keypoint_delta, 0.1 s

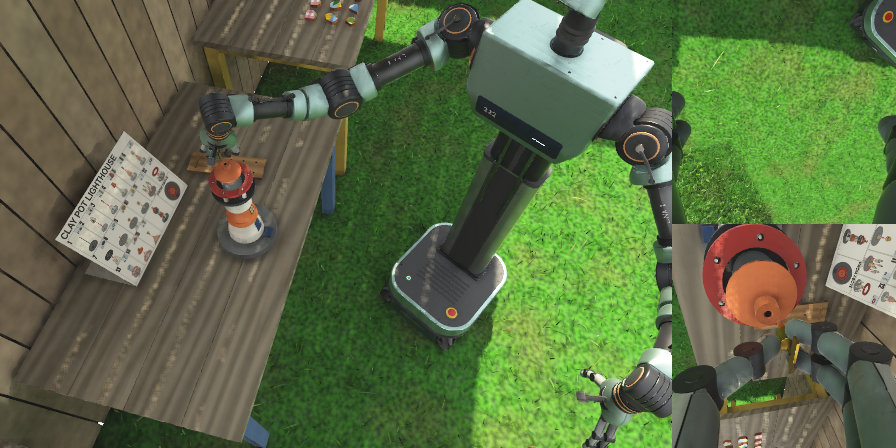R -310 994 793, -20 94 27, -97 -23 6, 3, tips 0 -11 145, 12 9 147, -12 9 146. L 573 1107 158, -2 100 1, 16 0 99, 126, tips 0 79 143, 12 -78 144, -12 -78 144. Base. Camera 1444, 0 87 50, 100 0 0

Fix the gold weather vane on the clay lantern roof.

R498501502495499499504501499t500504499i500496499m500499499 L498499502500500499500499499t500501500i500500501m500500501 B498506497
